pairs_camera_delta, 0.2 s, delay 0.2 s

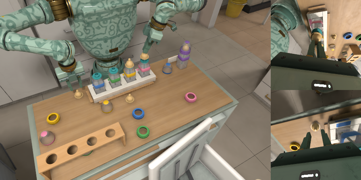R -280 -17 867, 0 65 76, 89 -35 30, 34. L 47 -189 857, -34 64 69, 8 75 -66, 9. Base. Camera 725, 0 -65 -76

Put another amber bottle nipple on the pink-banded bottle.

R: position x=-2 y=+16 z=+22 rotation rx=-0.2 ry=+0.0 rz=+0.0 | L: position x=+1 y=+13 z=+14 rotation rx=+0.0 ry=+0.0 rz=+0.0 grip=-3 | base forward=+0 left=+0 turn_left=+0.0
